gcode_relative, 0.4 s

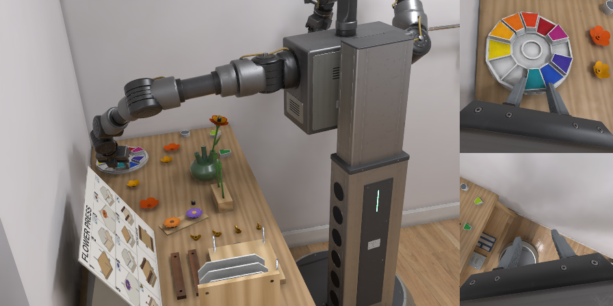R 467 -108 364, 37 10 -92, 48 -87 10, 59. L 421 712 31, 53 -25 -81, -43 -90 0, 42. Base. Camera -1322 848 962, 84 -27 -47, -34 -94 -6

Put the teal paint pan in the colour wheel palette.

T2 G91 G1 X0.0 Y0.0 Z0.0 A0.0 B0.0 C0.0 S59.1
